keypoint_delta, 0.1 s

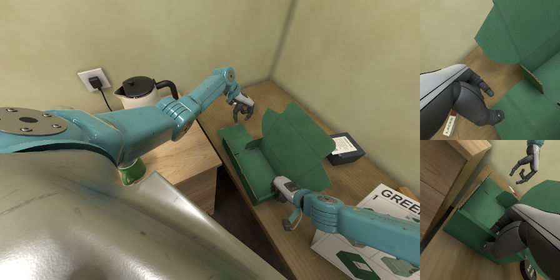R 240 615 209, -1 100 6, -24 -6 97, 0, tips 15 36 124, 17 55 124, 6 45 62. L 145 550 530, -4 99 -16, -96 -9 -28, 21, tips 15 -20 124, 15 -69 125, 6 -43 74. Base. Head 38 53. Camera 665, 0 80 60, 100 0 0

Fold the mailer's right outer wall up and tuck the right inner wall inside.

R502501474500500500500500500t504524490i503480490m500500500 L500500500516502504484499495t501492499i501508497m500500498 B500500500 E500500
